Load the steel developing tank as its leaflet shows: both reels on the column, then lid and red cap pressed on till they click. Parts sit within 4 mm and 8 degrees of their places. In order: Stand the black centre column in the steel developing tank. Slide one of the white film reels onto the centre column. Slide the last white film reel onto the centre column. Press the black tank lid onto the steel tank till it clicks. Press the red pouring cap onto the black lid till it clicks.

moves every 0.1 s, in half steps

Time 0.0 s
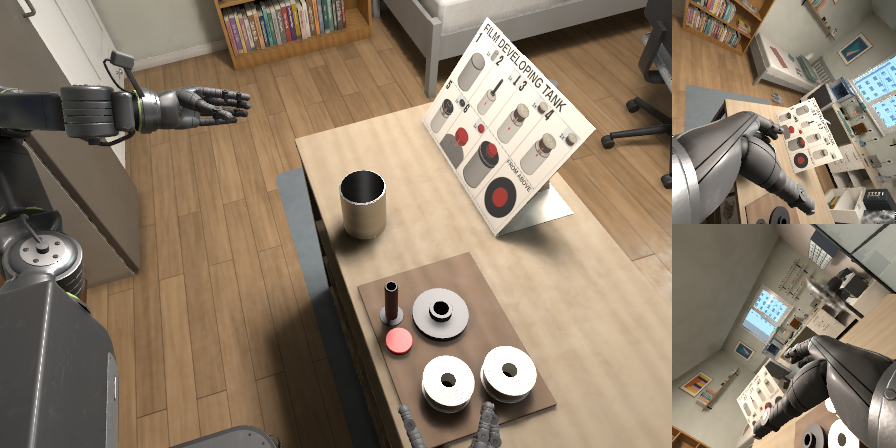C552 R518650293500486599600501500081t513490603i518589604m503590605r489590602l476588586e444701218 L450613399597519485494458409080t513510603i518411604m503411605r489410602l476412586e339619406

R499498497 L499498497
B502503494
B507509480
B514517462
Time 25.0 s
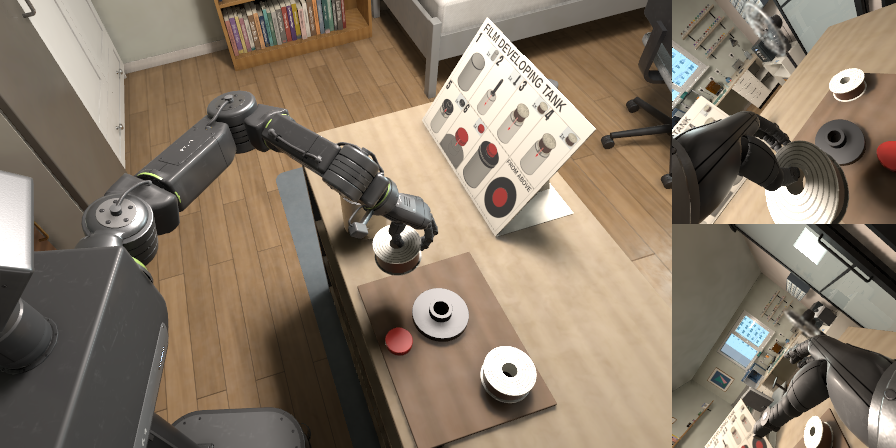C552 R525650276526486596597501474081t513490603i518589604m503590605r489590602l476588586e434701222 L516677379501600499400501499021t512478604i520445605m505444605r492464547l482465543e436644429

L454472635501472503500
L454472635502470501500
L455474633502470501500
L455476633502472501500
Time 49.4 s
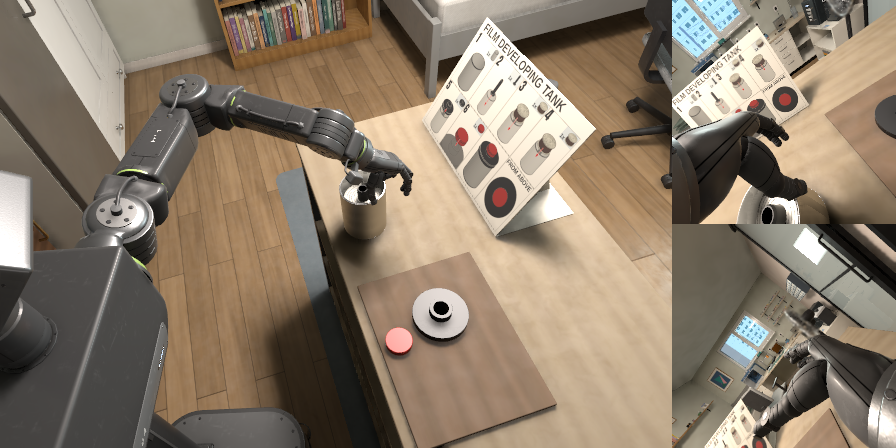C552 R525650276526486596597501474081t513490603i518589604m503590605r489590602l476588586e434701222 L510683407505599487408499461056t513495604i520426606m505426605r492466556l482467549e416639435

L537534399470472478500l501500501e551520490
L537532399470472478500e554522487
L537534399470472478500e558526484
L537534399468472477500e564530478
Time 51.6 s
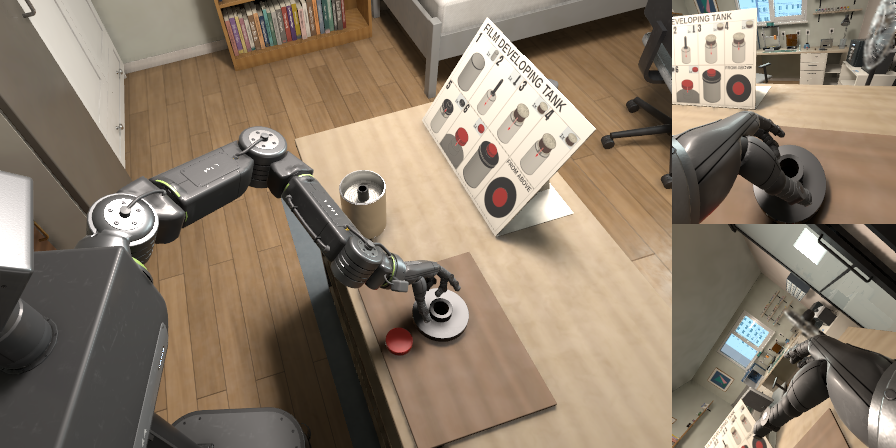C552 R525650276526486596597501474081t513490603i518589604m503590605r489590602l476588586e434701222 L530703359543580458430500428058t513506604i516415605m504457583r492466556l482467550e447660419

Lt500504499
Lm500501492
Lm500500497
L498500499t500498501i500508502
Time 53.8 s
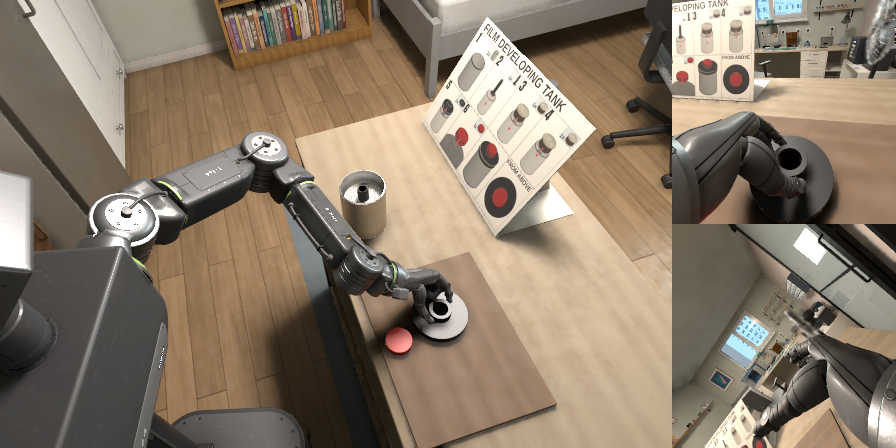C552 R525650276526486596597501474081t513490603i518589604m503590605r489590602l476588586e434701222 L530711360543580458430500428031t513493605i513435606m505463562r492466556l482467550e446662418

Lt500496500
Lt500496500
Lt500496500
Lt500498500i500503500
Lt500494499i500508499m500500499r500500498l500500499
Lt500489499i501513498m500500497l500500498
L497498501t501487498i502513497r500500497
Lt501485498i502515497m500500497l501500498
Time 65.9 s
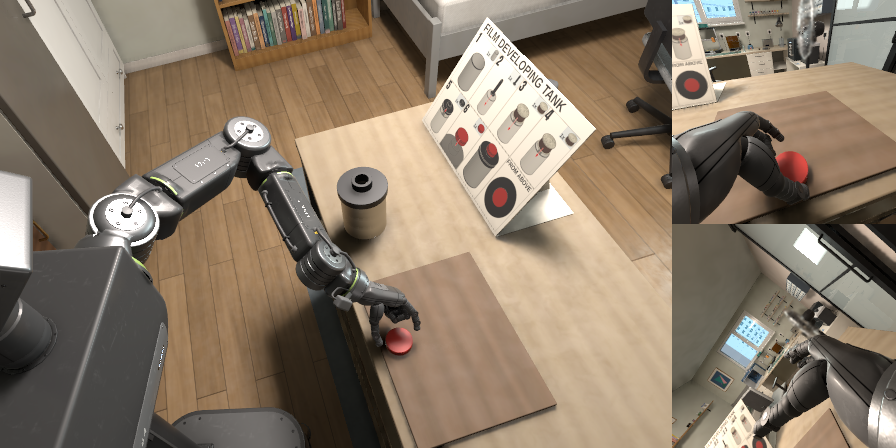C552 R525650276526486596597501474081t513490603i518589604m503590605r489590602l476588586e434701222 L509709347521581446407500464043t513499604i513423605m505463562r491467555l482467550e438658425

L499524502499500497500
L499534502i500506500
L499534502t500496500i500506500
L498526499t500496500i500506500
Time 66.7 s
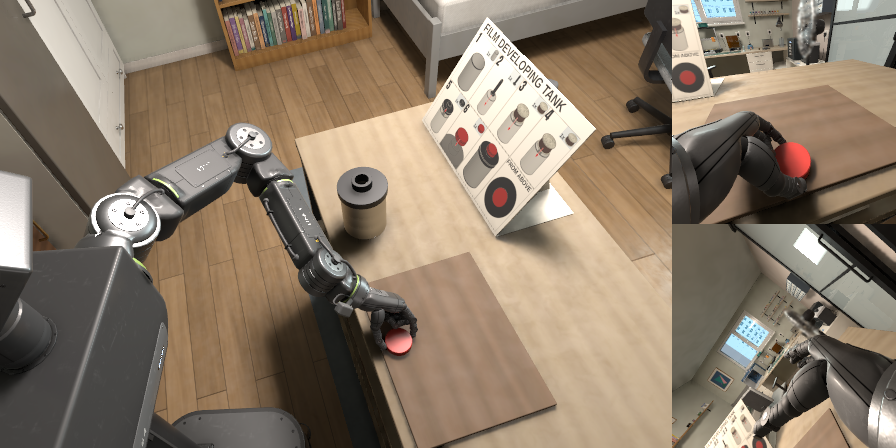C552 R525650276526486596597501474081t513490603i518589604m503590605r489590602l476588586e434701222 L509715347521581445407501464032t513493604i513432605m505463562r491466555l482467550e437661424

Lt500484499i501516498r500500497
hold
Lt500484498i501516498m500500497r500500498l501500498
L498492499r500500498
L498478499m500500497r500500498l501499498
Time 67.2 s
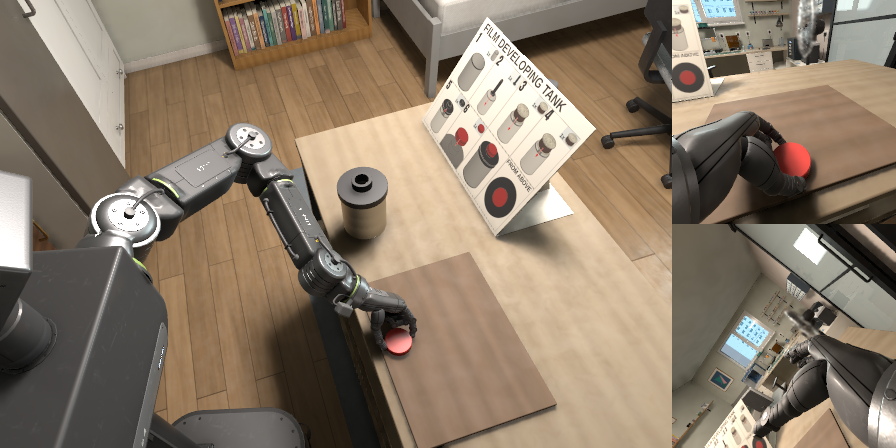C552 R525650276526486596597501474081t513490603i518589604m503590605r489590602l476588586e434701222 L509715347521581445407500464031t513491605i512433605m505463557r492467552l482467547e437661424

L499452502m500500498r500500498l500500498
L499424504
L495402518500494500500m500500498r500500498l500500498e489448522
L489390541500484500500
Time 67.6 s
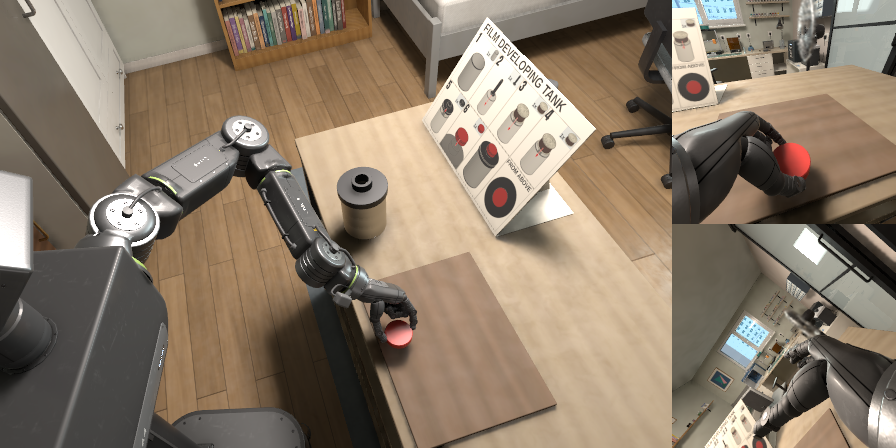C552 R525650276526486596597501474081t513490603i518589604m503590605r489590602l476588586e434701222 L509706348522581445407501464031t513491605i512433605m505463555r492467550l482467545e437657426

L481396572500474500500
L476412602500468500500m500499498r500499499l500499499
L472432622500464500500
L470444632500460500500
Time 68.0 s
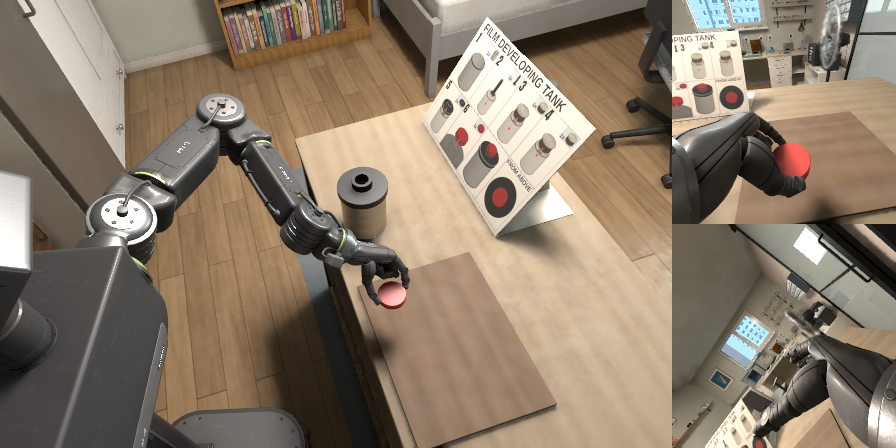C552 R525650276526486596597501474081t513490603i518589604m503590605r489590602l476588586e434701222 L506691362530581449414501449031t513491605i512433605m505462553r492466548l482466543e426647432

L469448636500460500500
L468450638500458500500r500499499l500499499
L470450639500460500500
L470452639500460500500
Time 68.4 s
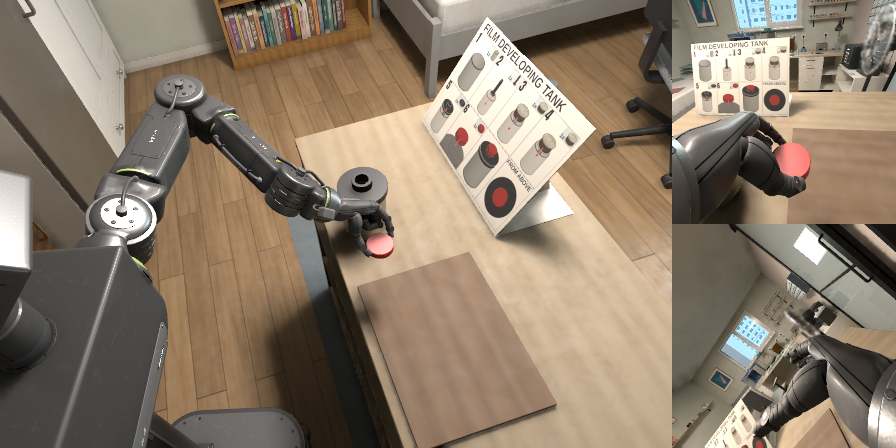C552 R525650276526486596597501474081t513490603i518589604m503590605r489590602l476588586e434701222 L502683385541581457427500431031t513491605i512433605m505462552r492465547l482465543e410638436

L471452637500460500500
L471454637500460500500r499499500e420472495
L470460632500464500500
L472470622500472500500
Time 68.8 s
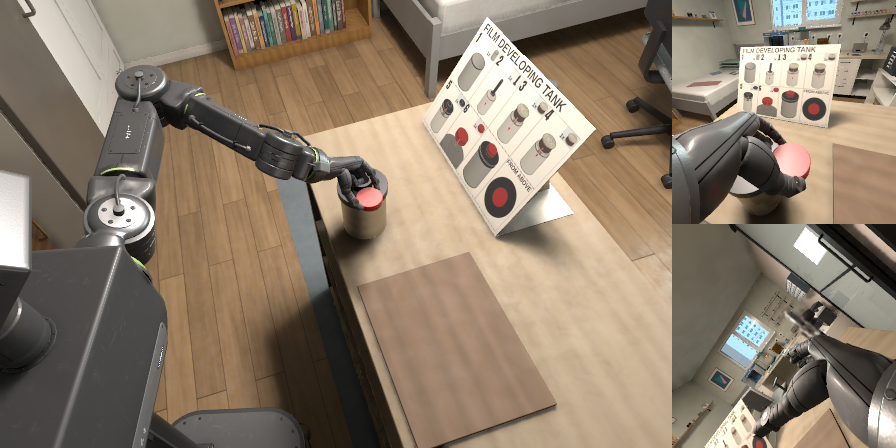C552 R525650276526486596597501474081t513490603i518589604m503590605r489590602l476588586e434701222 L498675407549581467444500417031t513491605i512433605m505462552r491464547l481465542e395632435

L477484603502482501500
L484498575
L488512547
L493520523
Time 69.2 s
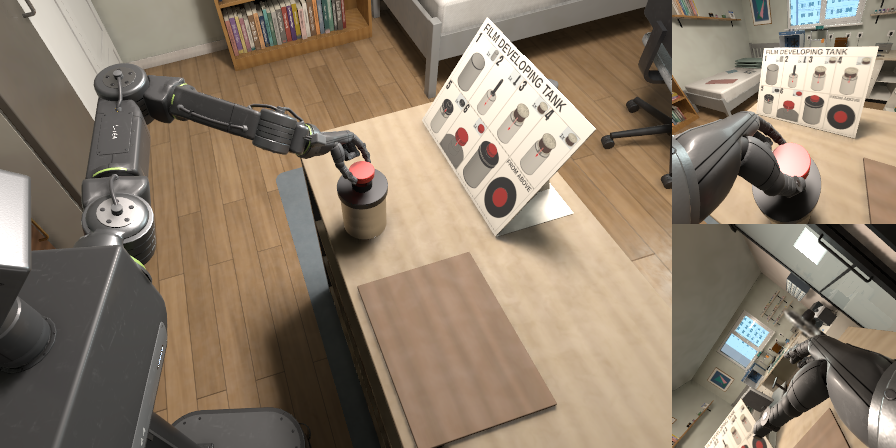C552 R525650276526486596597501474081t513490603i518589604m503590605r489590602l476588586e434701222 L495674421551581471450500413031t513491605i512433605m505462552r491464547l481465542e388630434

L495520509
L497512501
hold
hold
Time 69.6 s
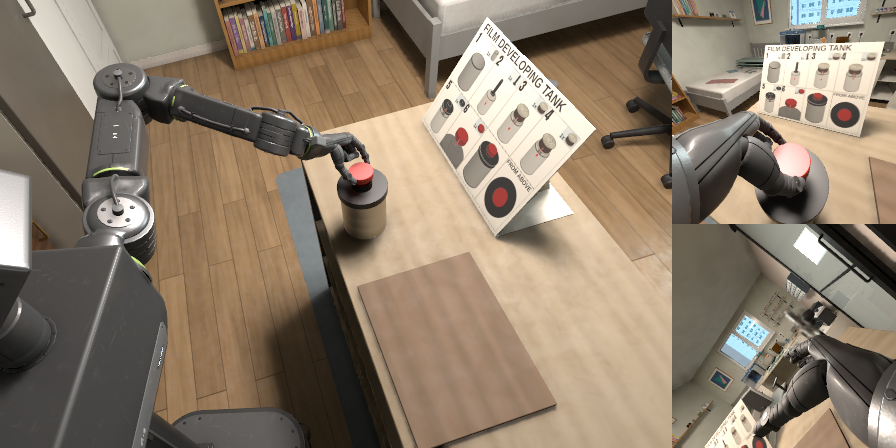C552 R525650276526486596597501474081t513490603i518589604m503590605r489590602l476588586e434701222 L495677423551581471450500413031t513491605i512433605m505462552r491464547l481465542e388630434

hold
hold
hold
hold
L497498497
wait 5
Lt499485498i502517497
hold
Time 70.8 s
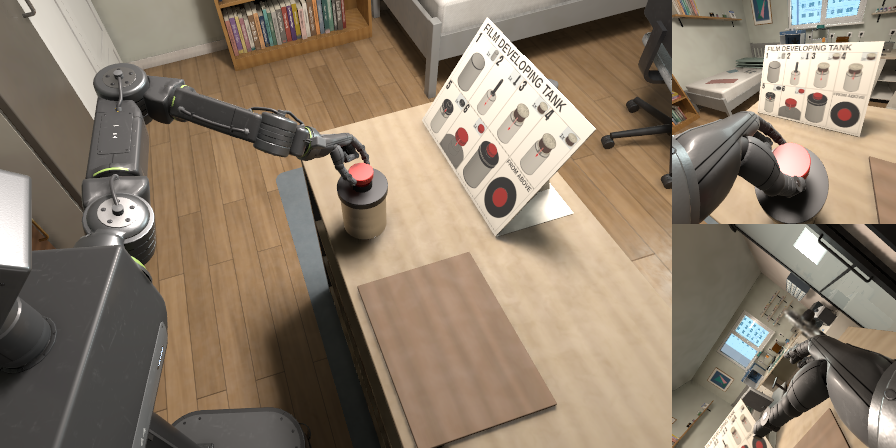C552 R525650276526486596597501474081t513490603i518589604m503590605r489590602l476588586e434701222 L495677423551581471450500413031t512491605i512433605m505462552r491464547l481465542e388630434

hold
L498502499501500498500
L498506499500500496500t502483498i502515497
hold
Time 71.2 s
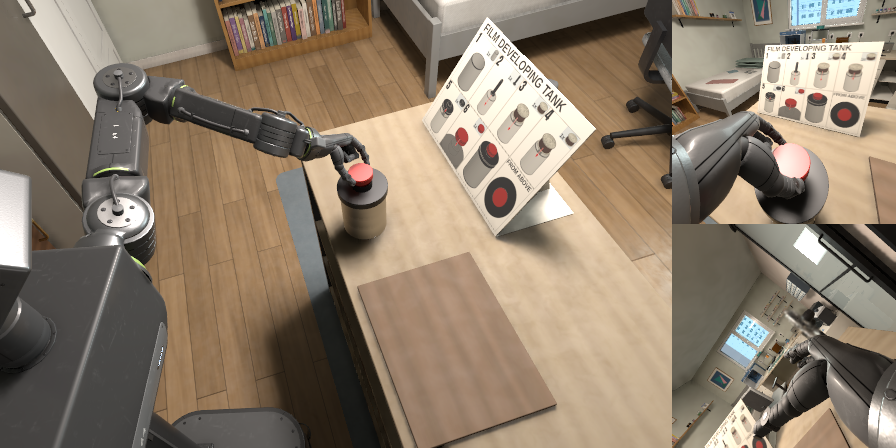C552 R525650276526486596597501474081t513490603i518589604m503590605r489590602l476588586e434701222 L495677423551581471450501413031t511492604i512434605m505462552r491464547l481465542e388630434

L498502499
L498498499501500498500
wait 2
L499498497
hold
Lt503484499
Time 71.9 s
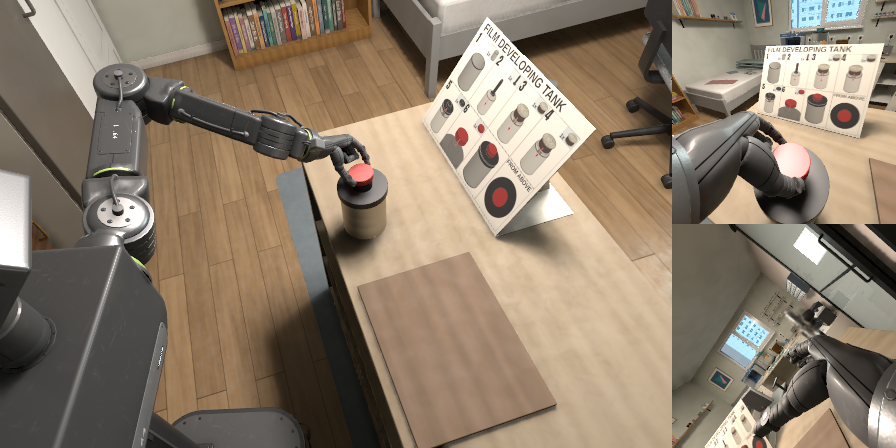C552 R525650276526486596597501474081t513490603i518589604m503590605r489590602l476588586e434701222 L495678423553580471450501413031t511492604i513433605m505462552r491464547l481465542e388630434

hold
hold
L498500499499500502500
L498504499497500503500
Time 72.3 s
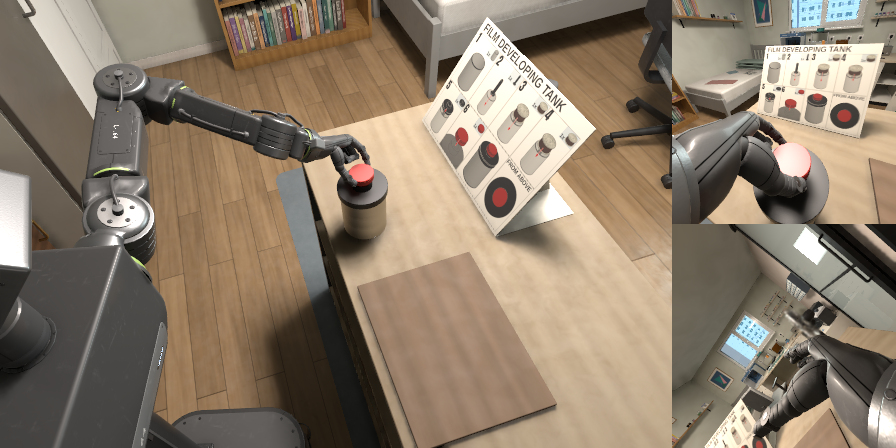C552 R525650276526486596597501474081t513490603i518589604m503590605r489590602l476588586e434701222 L495678423553580471450501413031t513492605i513434605m505462552r491464547l481465542e388630434

L500508500
L500512500497500503500
L498512499
L498512499
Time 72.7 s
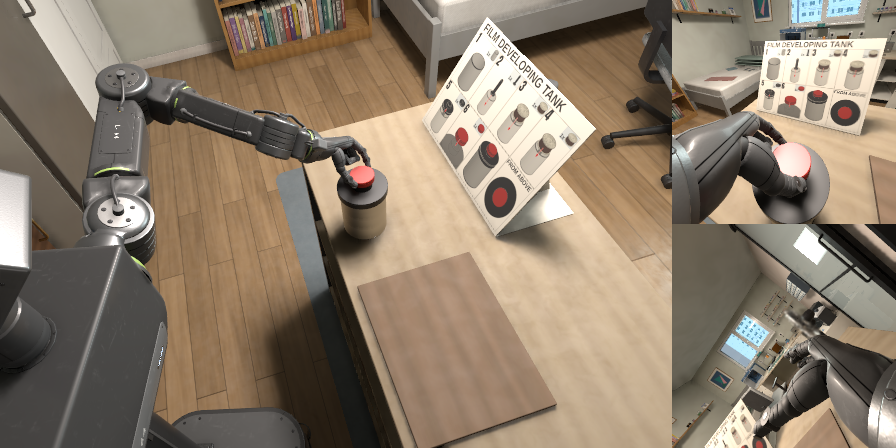C552 R525650276526486596597501474081t513490603i518589604m503590605r489590602l476588586e434701222 L495680423551580470450499413031t513492605i513434605m505462552r491464547l481465542e389630434

L496510499
hold
hold
hold
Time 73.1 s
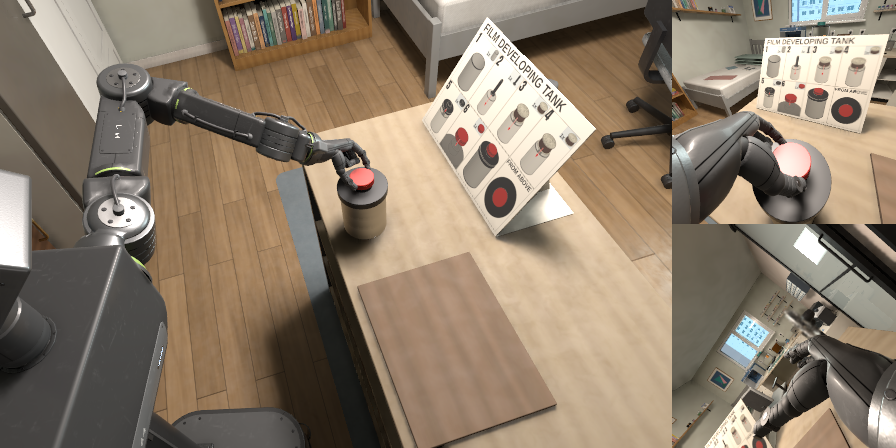C552 R525650276526486596597501474081t513490603i518589604m503590605r489590602l476588586e434701222 L495681423551580469450499413031t513492605i513433605m505462552r491464547l481465542e389630434

hold
L499500497
L499504497
L499510497
L499512497
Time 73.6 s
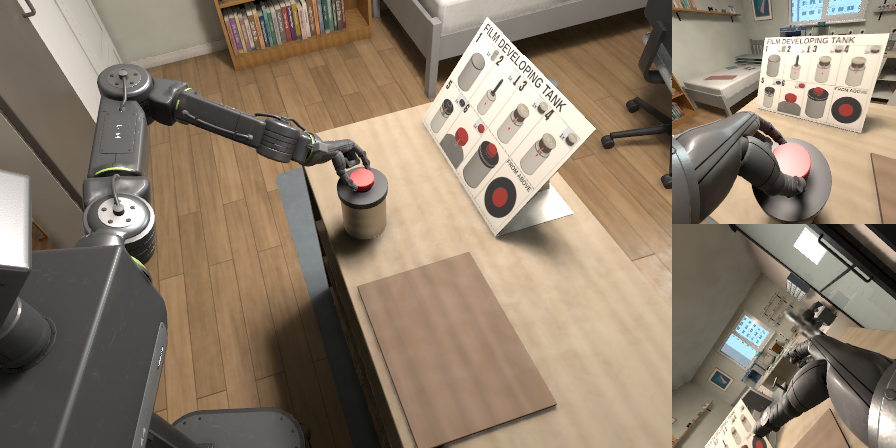C552 R525650276526486596597501474081t513490603i518589604m503590605r489590602l476588586e434701222 L495682423551580470450499413031t513492605i513433605m505462552r491464547l481465542e389630434

L499514497
L499516497
L499516497
hold
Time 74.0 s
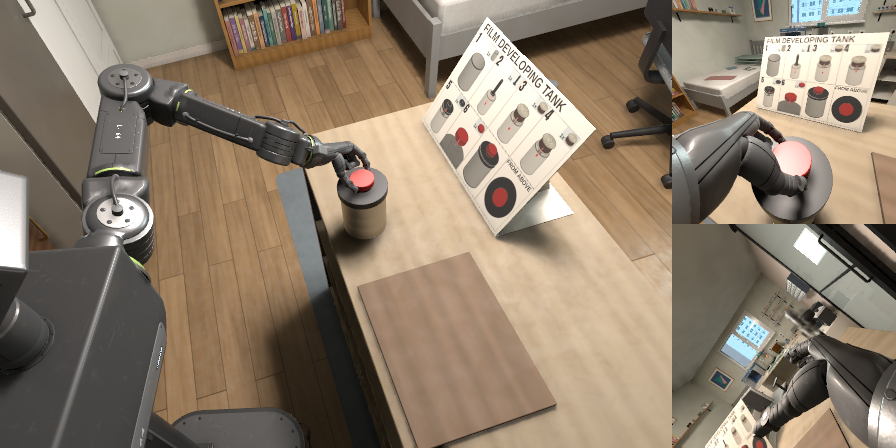C552 R525650276526486596597501474081t513490603i518589604m503590605r489590602l476588586e434701222 L495683423552580470450499413031t515492605i514433605m505462552r491464547l481465542e390630434

hold
hold
hold
L499502497
L499498497t499488499i500512499
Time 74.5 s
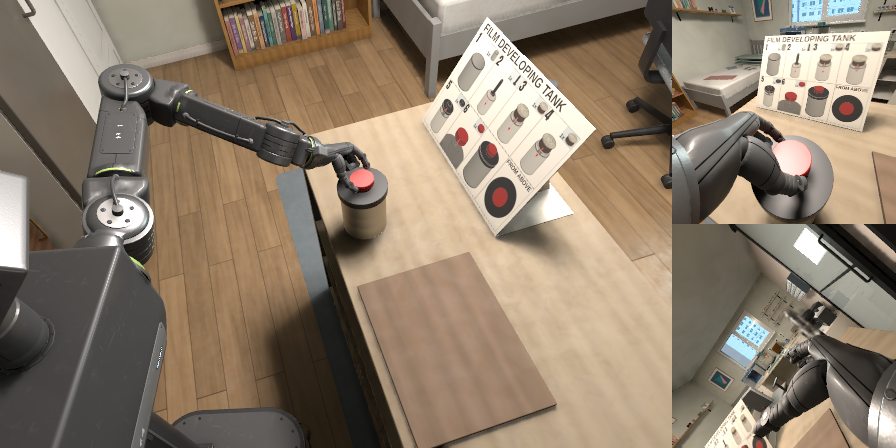C552 R525650276526486596597501474081t513490603i518589604m503590605r489590602l476588586e434701222 L495684423551580470450499413031t515491605i514433605m505462552r491464547l481465542e390630434

Lt500496500i500504500
Lt500501500i500499500
L499500497t500501500
Lt500502500i500498500
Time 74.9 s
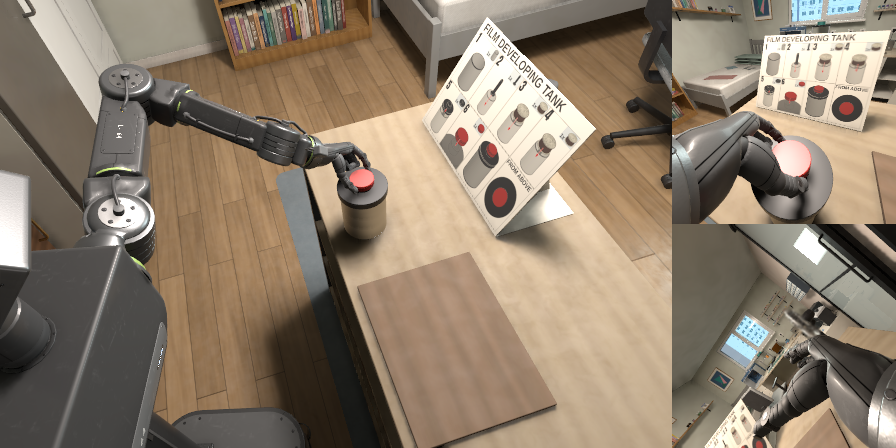C552 R525650276526486596597501474081t513490603i518589604m503590605r489590602l476588586e434701222 L495684423551580470450499413034t515493605i514431605m505462552r491464547l481465542e390630434

Lt500502500i500498500
Lt500506500i500493500m500500502r500501501l500501501
Lt499506500i500492500m500501505r501502503l501502502
Lt498504500r500501505l501502505
Lm500500505r500500504l500501503
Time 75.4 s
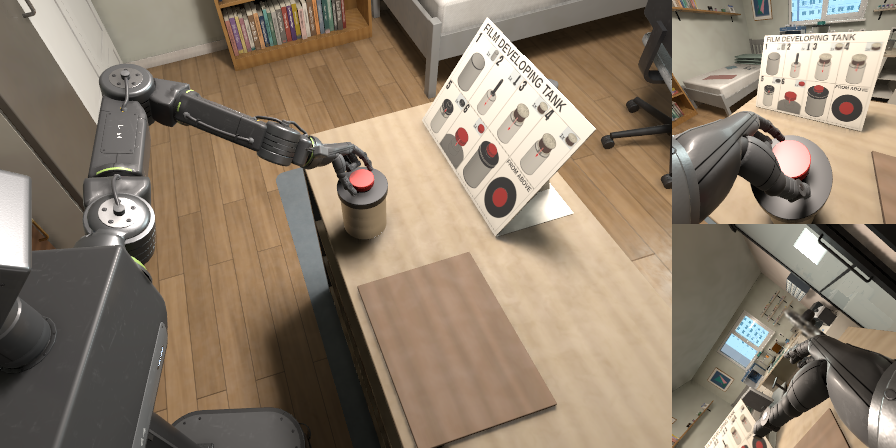C552 R525650276526486596597501474081t513490603i518589604m503590605r489590602l476588586e434701222 L495684423551580469450499413043t514499605i513423605m505463557r492466550l482466545e390630434

L498496499i499499501m500500505r500500503
L498484499l500500501
L498466499m500501503r500500502
L495436496i500501500l501500501
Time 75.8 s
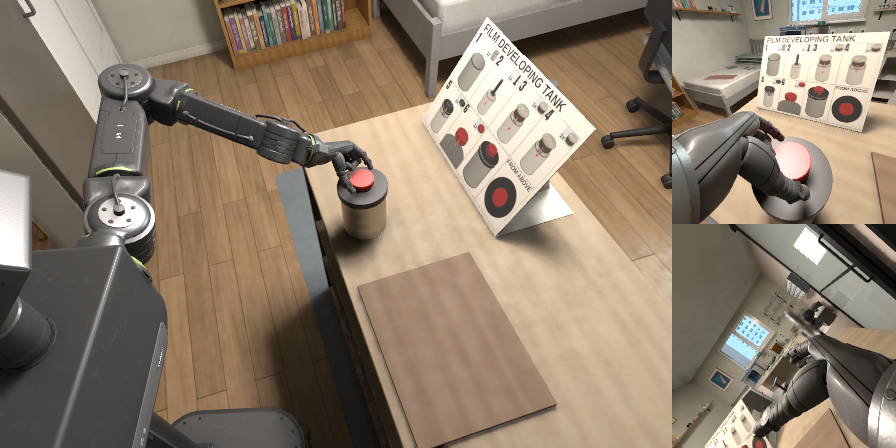C552 R525650276526486596597501474081t513490603i518589604m503590605r489590602l476588586e434701222 L495682423551580469450498413044t513500605i513422606m505463561r492466553l482467547e389630434

L489410496m500500501r500500502l500500501
L471392493l500500501
L452386490l500500501
L436390488r500500501l500500501e430484477
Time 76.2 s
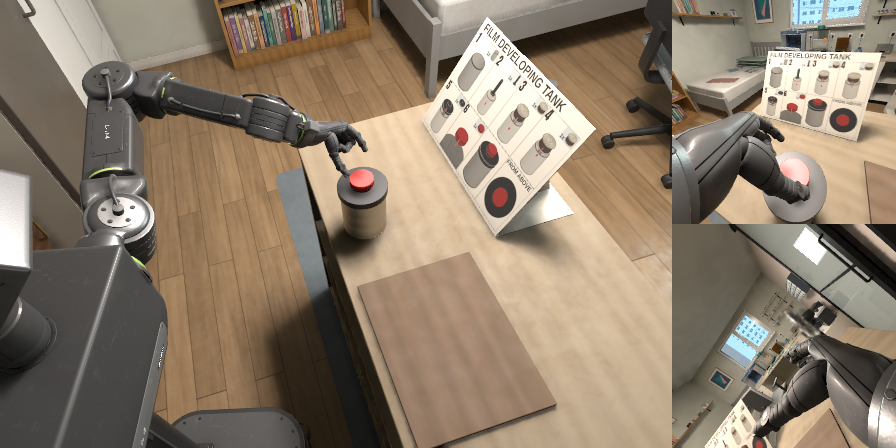C552 R525650276526486596597501474081t513490603i518589604m503590605r489590602l476588586e434701222 L493669423551580470451499413044t513500605i513423606m505463562r492466555l482467548e384627433

L430402486
L439422487l501500501
L452444490
L472468494
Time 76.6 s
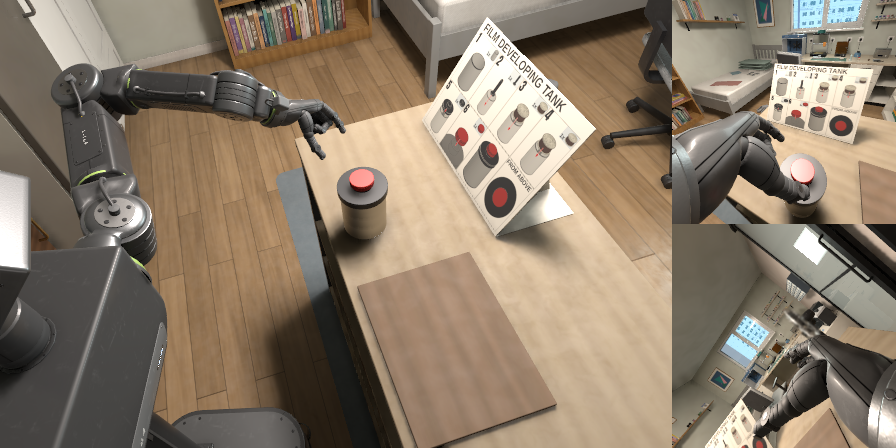C552 R525650276526486596597501474081t513490603i518589604m503590605r489590602l476588586e434701222 L482653421551580470451499413044t513500605i513423606m505463562r492466556l482467549e374625429

L486484497
L494494498500500500500
hold
hold
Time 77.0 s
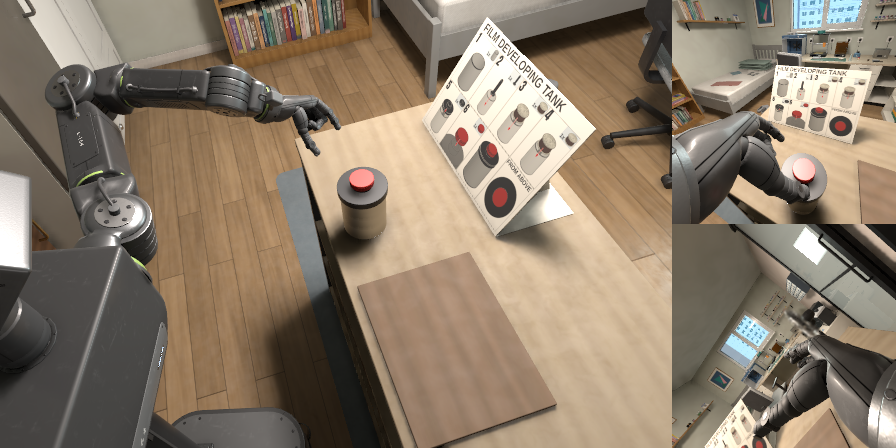C552 R525650276526486596597501474081t513490603i518589604m503590605r489590602l476588586e434701222 L480651421551580470450499413044t513500605i513423606m505463562r492466556l482467550e372625428

hold
hold
hold
hold
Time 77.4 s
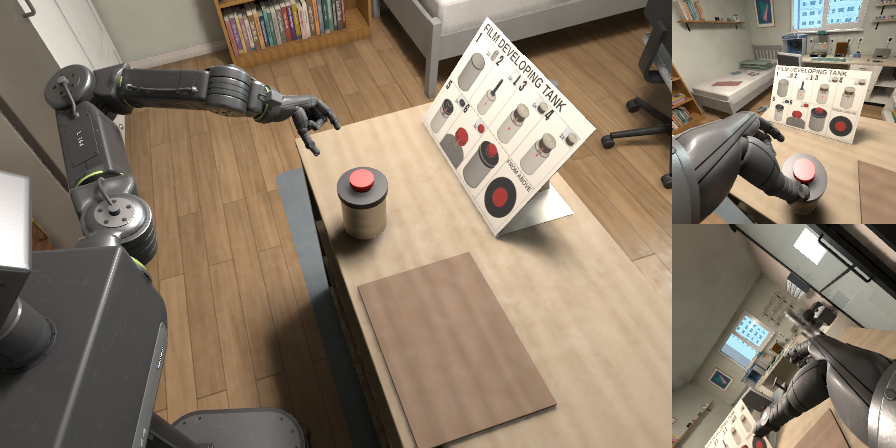C552 R525650276526486596597501474081t513490603i518589604m503590605r489590602l476588586e434701222 L480651421551580470451499413044t513500605i513423606m505463562r492466556l482467550e372625428

hold
hold
hold
hold
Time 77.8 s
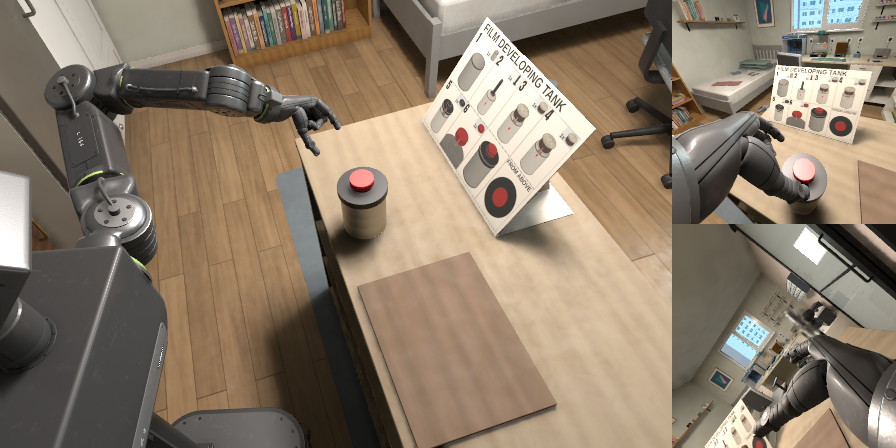C552 R525650276526486596597501474081t513490603i518589604m503590605r489590602l476588586e434701222 L480651421551580470451499413044t513500605i513423606m505463562r492466556l482467550e372625428

done
